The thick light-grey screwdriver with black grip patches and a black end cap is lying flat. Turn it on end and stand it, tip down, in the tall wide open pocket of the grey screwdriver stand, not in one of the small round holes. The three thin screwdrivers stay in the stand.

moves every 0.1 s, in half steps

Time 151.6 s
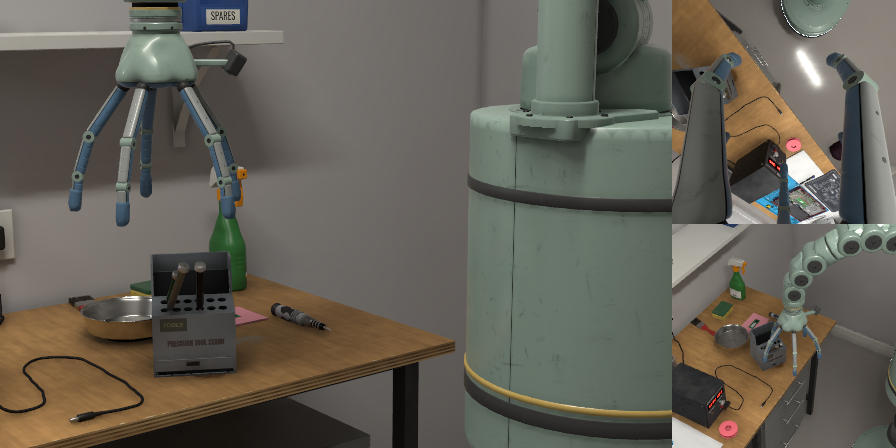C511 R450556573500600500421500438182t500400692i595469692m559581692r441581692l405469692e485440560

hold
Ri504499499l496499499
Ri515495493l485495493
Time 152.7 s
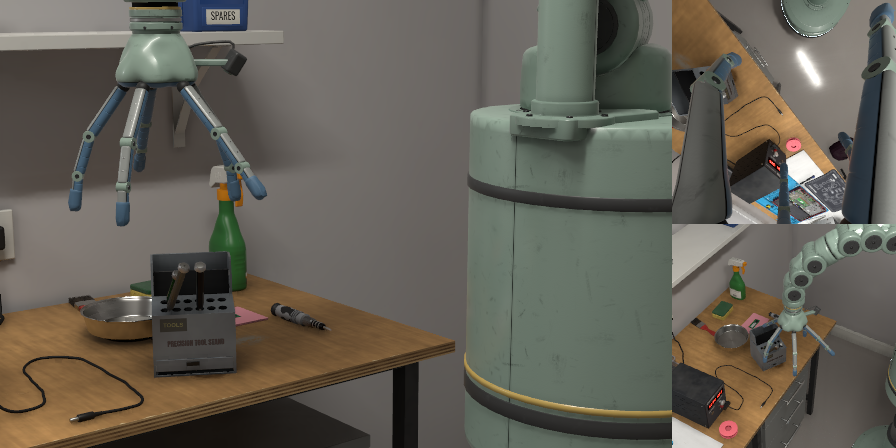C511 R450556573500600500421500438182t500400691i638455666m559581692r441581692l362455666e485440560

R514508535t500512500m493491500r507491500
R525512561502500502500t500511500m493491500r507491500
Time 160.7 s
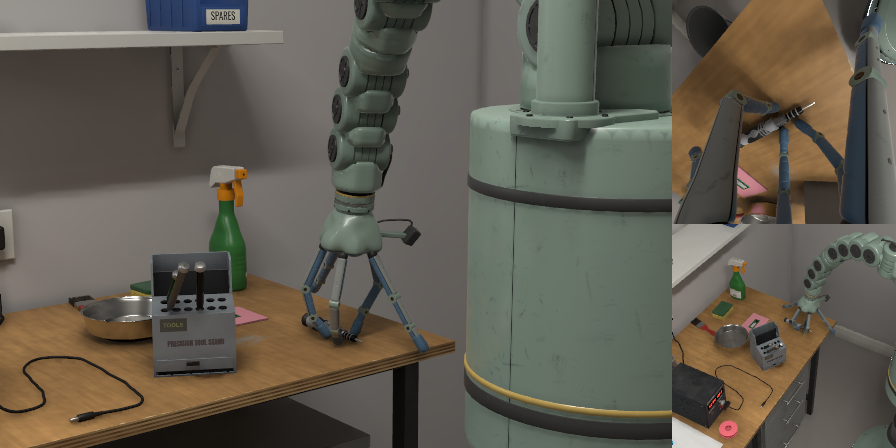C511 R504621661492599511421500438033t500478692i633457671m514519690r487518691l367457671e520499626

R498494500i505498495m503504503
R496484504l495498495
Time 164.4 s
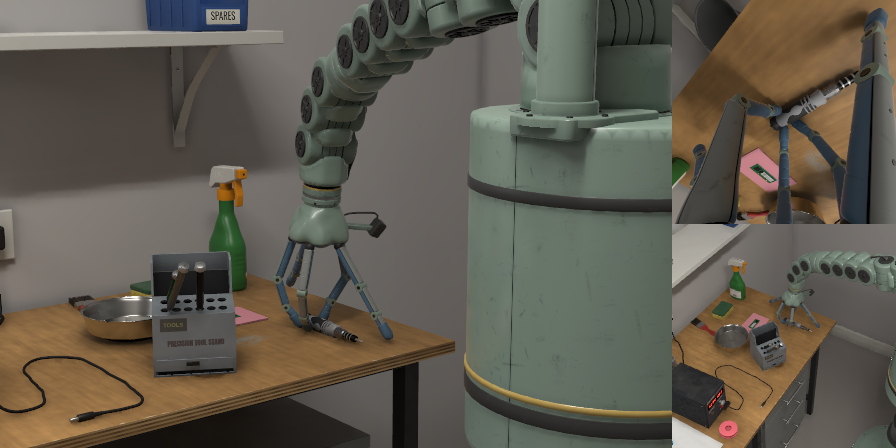C511 R492621677492599511419500441021t500484692i635456669m510514691r490514692l371458674e515514628

R500498500i499500501r501498499
R502482498i497501502r501498499
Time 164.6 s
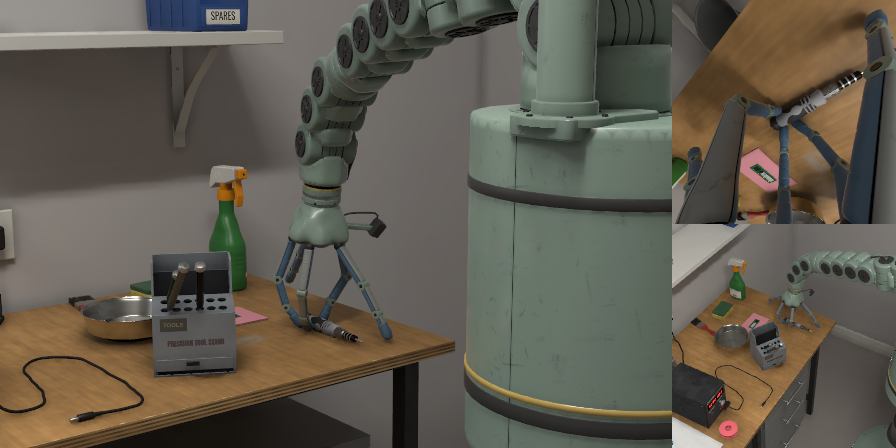C511 R492621677492599511419500441021t500484692i634457669m510514691r490514692l367457670e515514628

R504460496
R506442492498500498500
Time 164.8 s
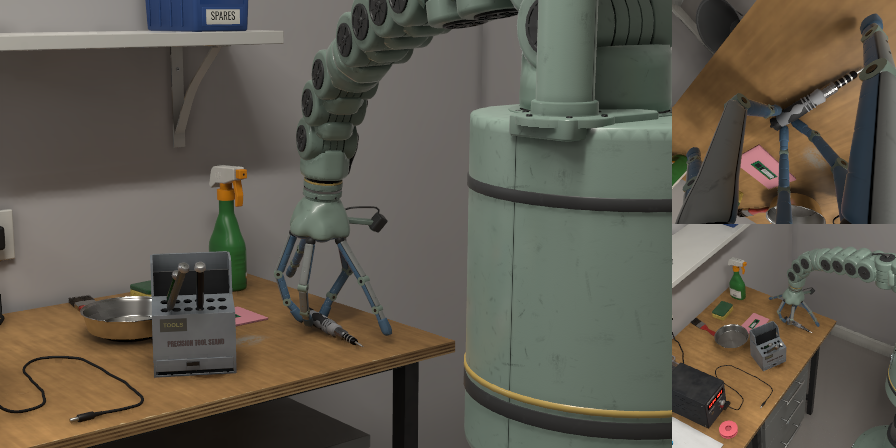C511 R492618676492599512419500441022t500484692i630458672m510514691r490514692l366456669e514508628

R509438484494500496500
R515436477492500496500
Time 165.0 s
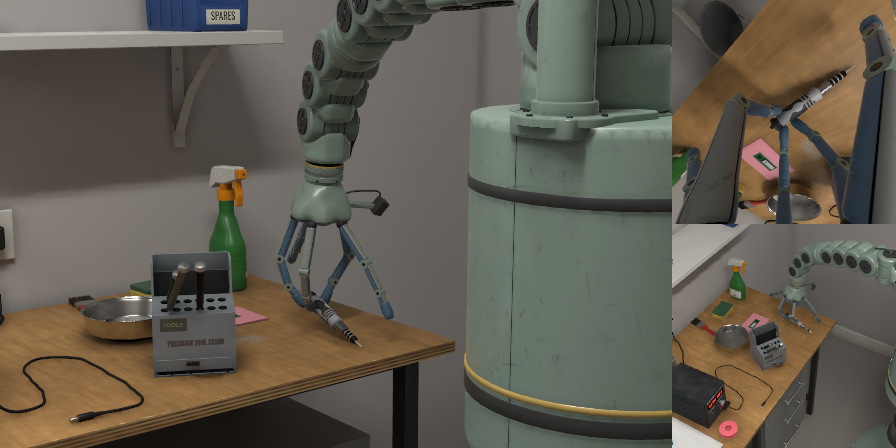C511 R493611675493599510419500441022t500484692i630458672m510514691r490514691l366456669e515500628

R521438473492500494500
R525442469490500492500
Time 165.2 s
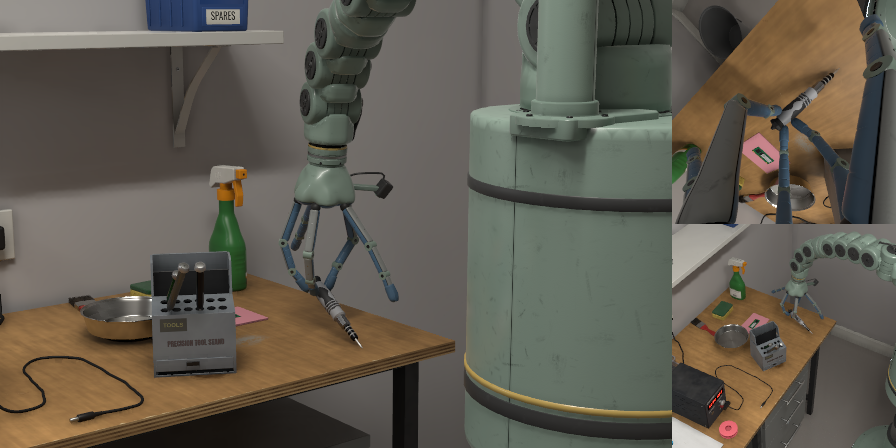C511 R494606672493599509419500441021t500484692i630458672m510514691r490514691l366456669e515492628

R528446465490500490500
R534452458488500491500
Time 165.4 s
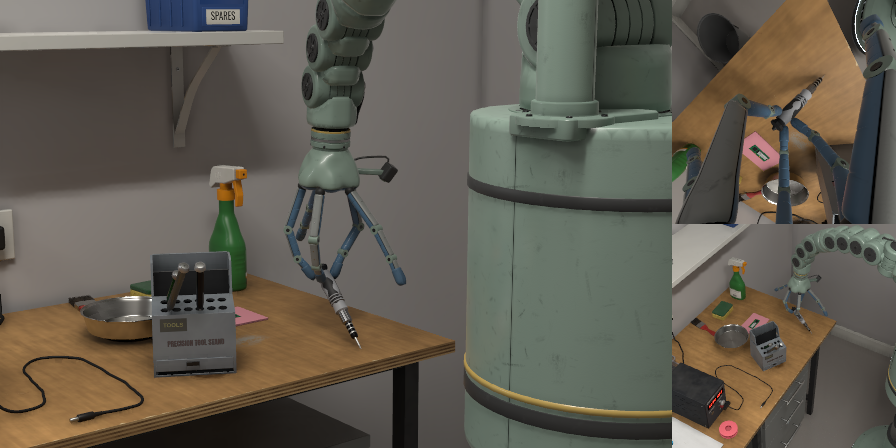C511 R497600669496600506419500441021t500485691i630458672m510513691r490514692l366456669e516485627

R534458456488500493500
R536468454
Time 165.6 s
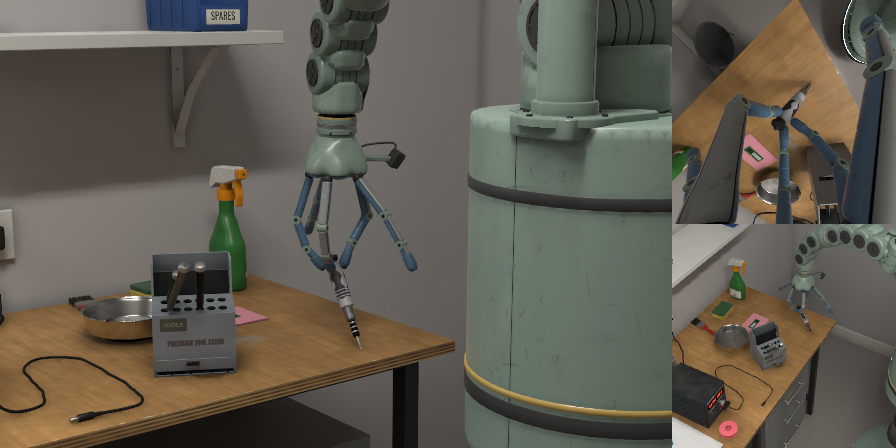C511 R502594663499600502419500441020t500485691i630458672m510513691r490514692l366456669e518479626

R536476454
R532484458t500502499r502497499
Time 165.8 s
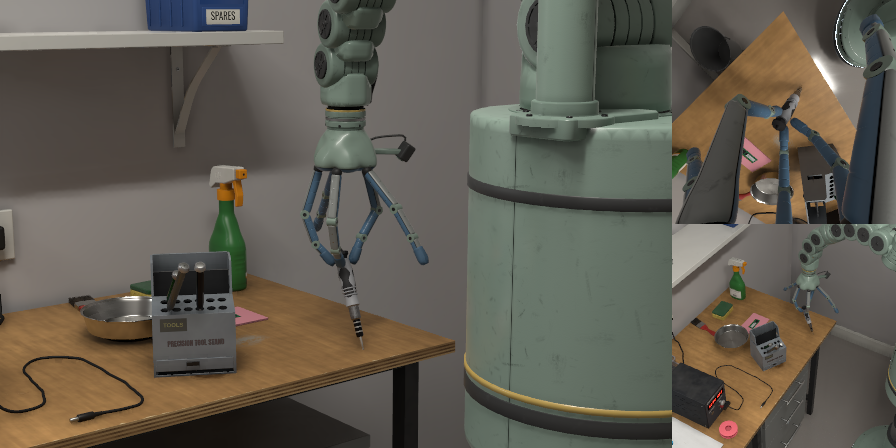C511 R505592657499600501419500441020t500485691i630458672m510513691r490514692l366456669e521474625

R525490469t500501500
R513496483
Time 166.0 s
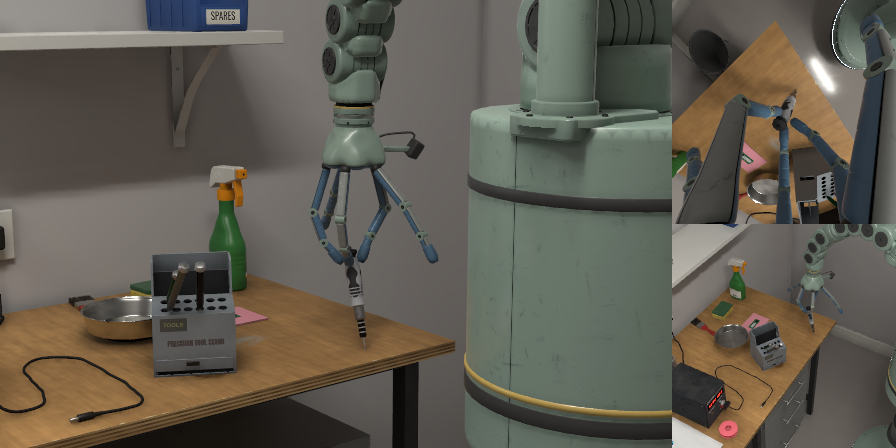C511 R508590654499600501419500441020t500485691i630458672m510513691r490514692l366456669e523471623

hold
R500500500498500498500
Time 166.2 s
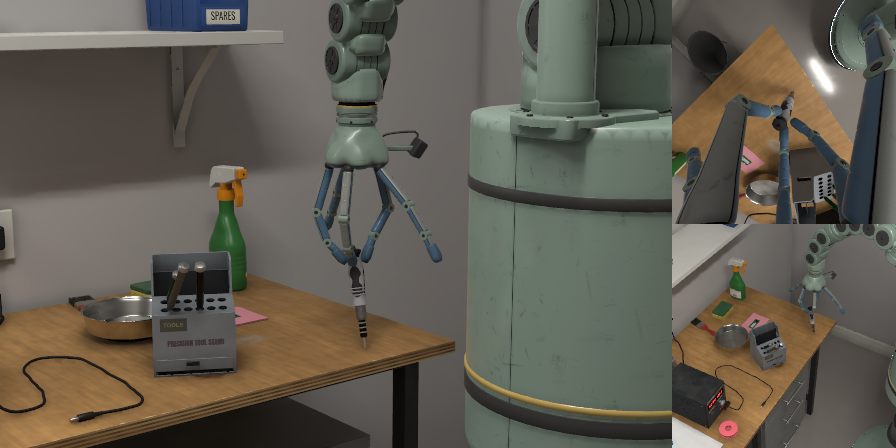C511 R509590653499600501419500441020t500485692i630458672m510513691r490514691l366456669e523471623

hold
Rt500504499m499498500r503496499
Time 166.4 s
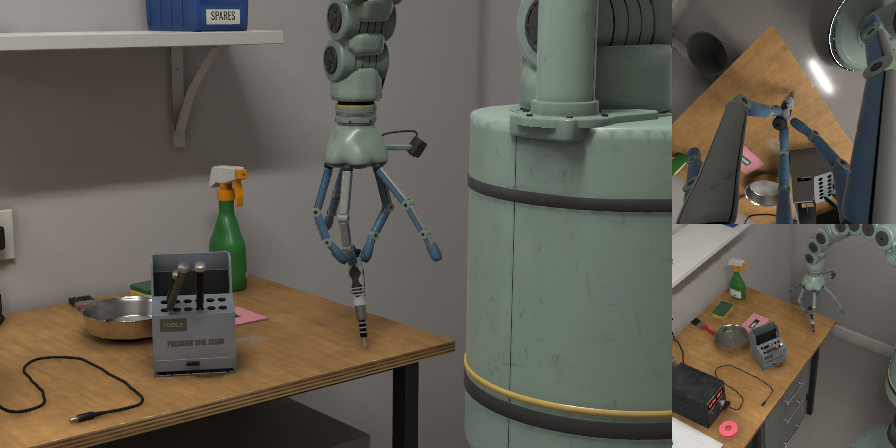C511 R508590653500600500419500441020t500484692i630458672m510513691r490514691l366456669e523471623

R498492498500504500500t500509496i497501503m497495498r506493497l503501503
R494480498500510500500i493502505r506493497l508503507
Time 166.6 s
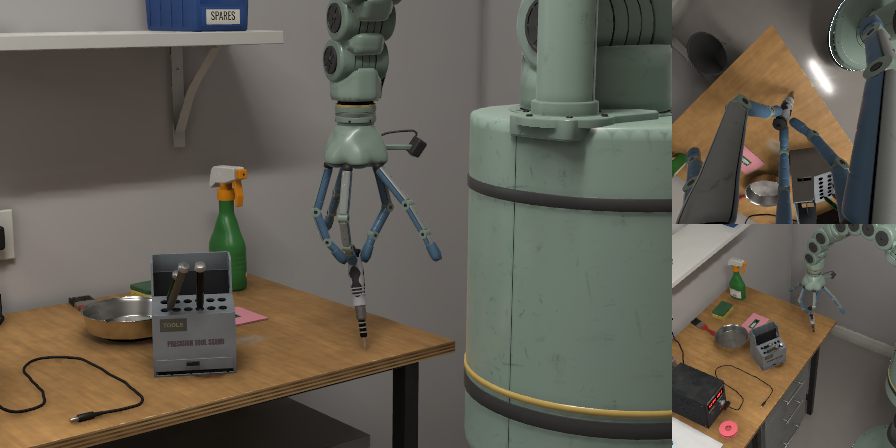C511 R508590653500600500419500442017t500486691i630458672m508511690r490514692l366457670e523470623

R488466499500516500500t500508497i491503507m497496499r506492497l510503508
R482456497500520500500i491503506m498497499r507492496l509503507
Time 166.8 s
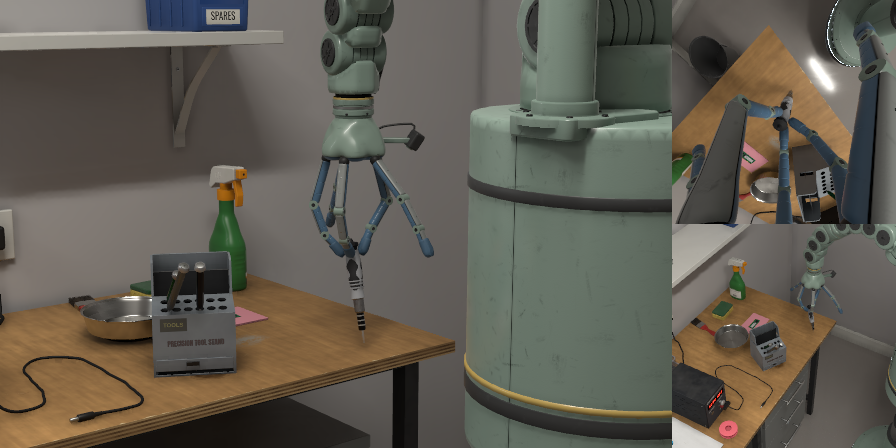C511 R507586653500600500415500447016t500486691i624460677m508510690r490514692l373459676e522468622

R476448495498528500500i490503506r507492496l506502505
R470444495498534500500i490503506l506502504
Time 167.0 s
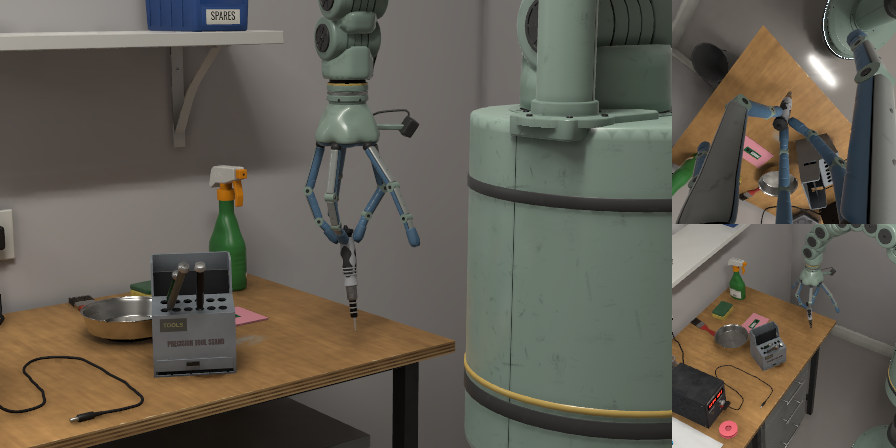C511 R506582653500600500412500452016t500486691i620461680m507510690r490513692l377460679e521464621

R468448496500536498500i491503505m498498499l503501502
R468452492500536498500i492503504m498498499
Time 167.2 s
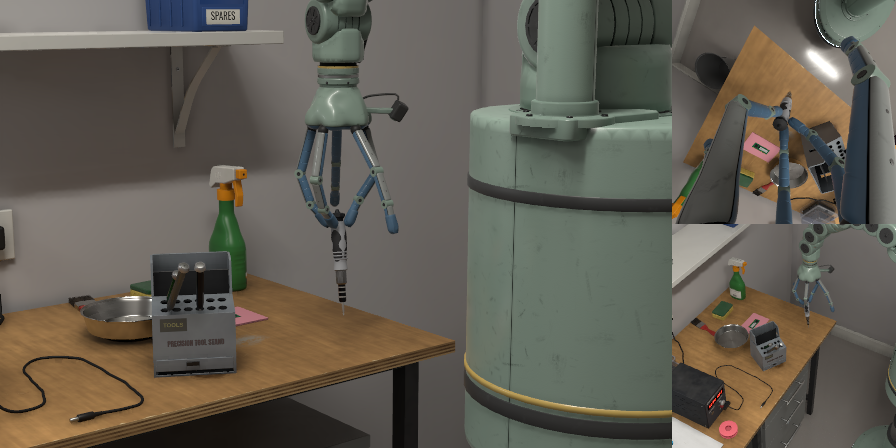C511 R501575652500600500405500468016t500486691i612464684m507510690r490513691l385463684e519460619

R468456494500536500500i493502504m498498499l496499497
R468458498500536500500i494502503m498498499
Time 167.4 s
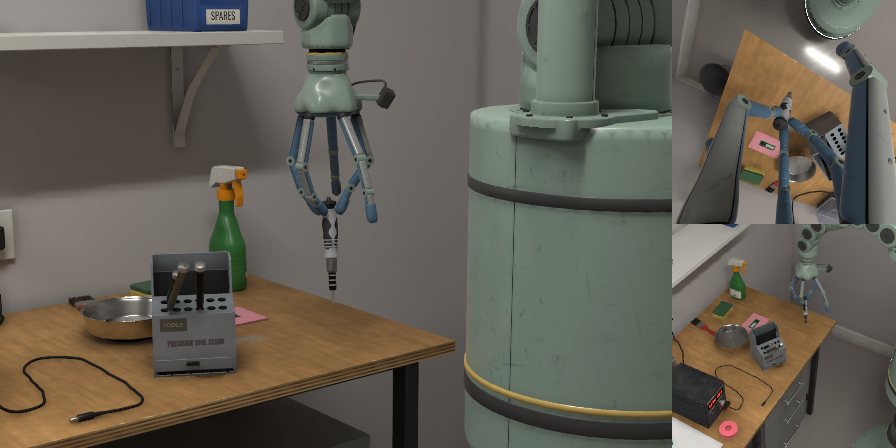C511 R498570651501600500402501481016t500486691i607465687m507510690r490513691l385463684e517457617

R468462498498536500500
R468464494498536500500
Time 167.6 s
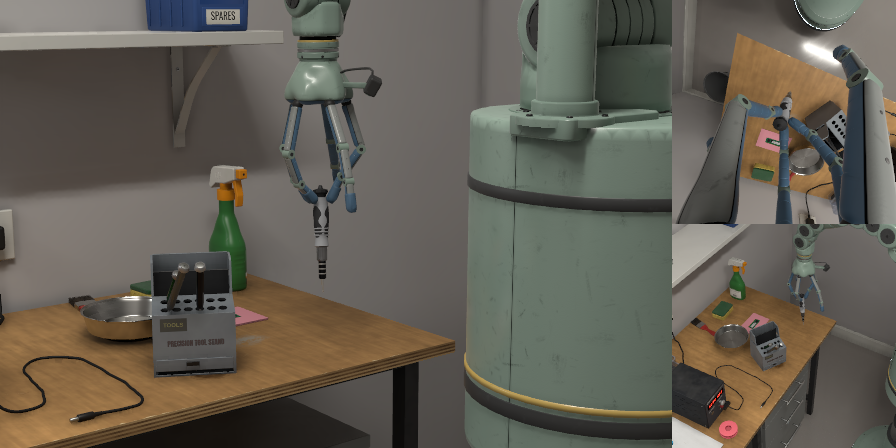C511 R495566651501600500400501494016t500486691i603466688m507510690r490513691l387463685e515455616

R468468494500536500500
R468470494500538500500i499500501m497498499
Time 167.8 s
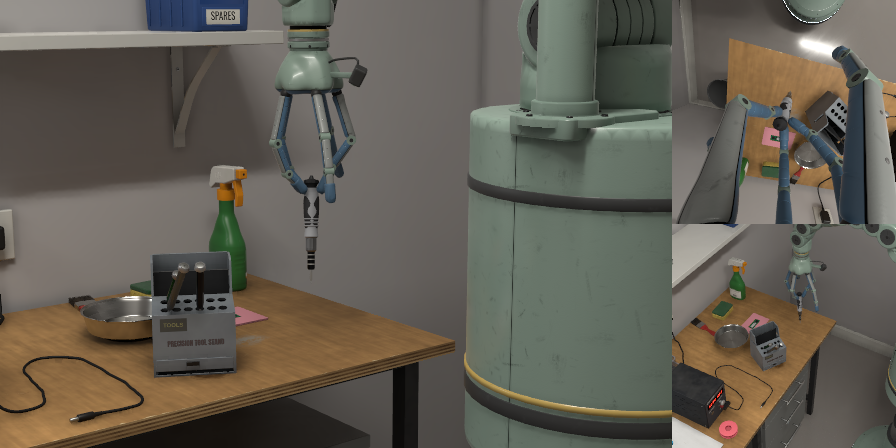C511 R491563650501600500400501508016t500486691i603467688m507510690r490513691l387463685e513453615

R468472496500538500500m497498499
R468472498500536500500m497498499
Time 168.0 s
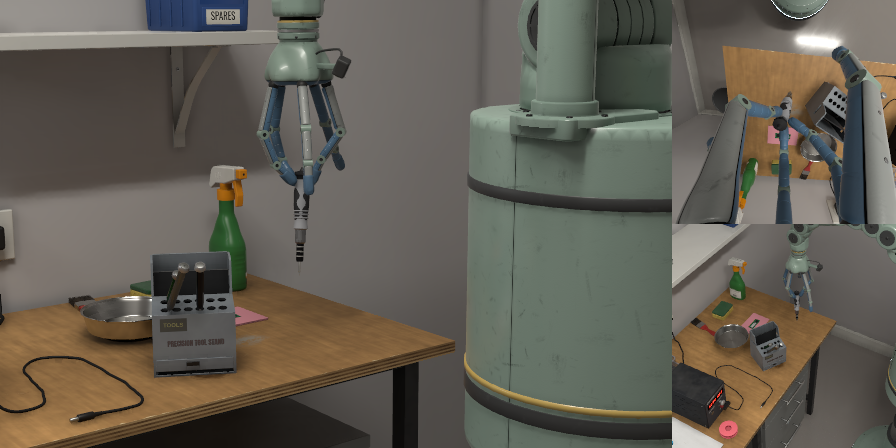C511 R488560650501600500402501522016t500486691i603467689m507510690r490513691l387463685e511452613

R470474493500536498500m497498499
R470476491500536498500m497498499
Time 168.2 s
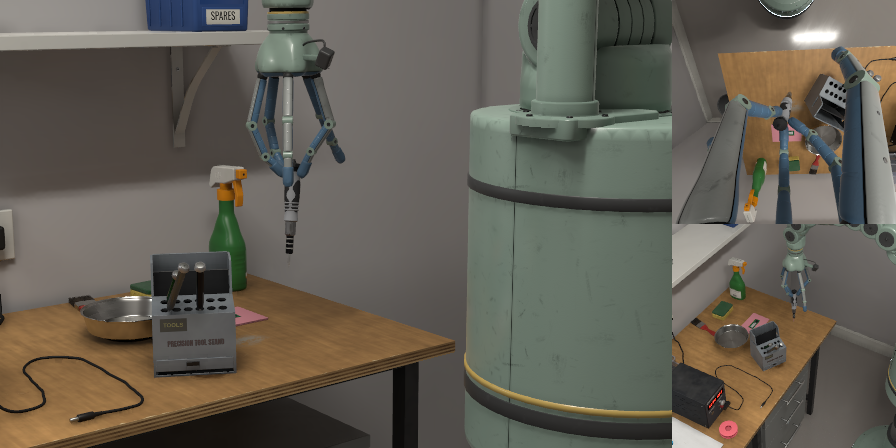C511 R485557649502600499406502535016t500486691i602467689m507510690r490513691l387463685e509452612

R468478496500536500500m497498499
R468480496500536500500m497498499
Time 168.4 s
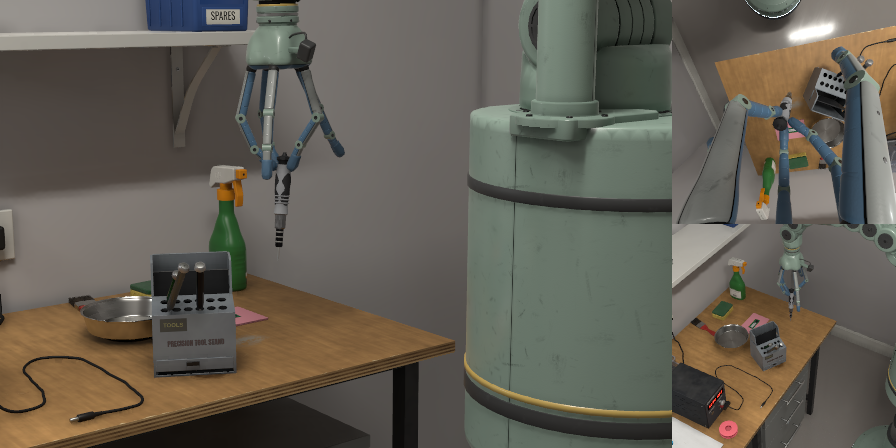C511 R481554648502600499412502547016t500486691i602467689m507510690r490513691l387463685e507451612

R470482493500536500500m496499499
R468482494500536500500m496499499
